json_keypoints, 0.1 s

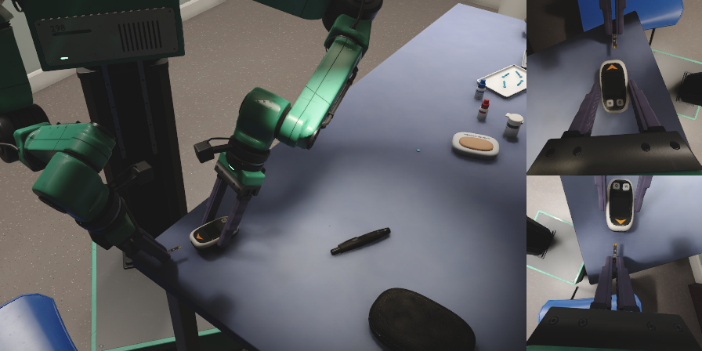R 397 31 26, -15 45 -88, 95 30 0, 5. L 367 129 26, 16 -41 -90, -93 -36 0, 45. Camera 1014 68 706, -74 17 -65, 22 97 -1
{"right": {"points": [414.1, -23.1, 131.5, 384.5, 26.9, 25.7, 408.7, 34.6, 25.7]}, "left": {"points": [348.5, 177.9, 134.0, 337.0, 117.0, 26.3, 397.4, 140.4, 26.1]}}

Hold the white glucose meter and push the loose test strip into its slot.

{"right": {"points": [414.1, -16.7, 128.1, 384.0, 32.0, 21.9, 407.1, 40.3, 22.0]}, "left": {"points": [346.1, 174.0, 124.2, 336.1, 114.1, 16.6, 391.6, 134.5, 16.3]}}
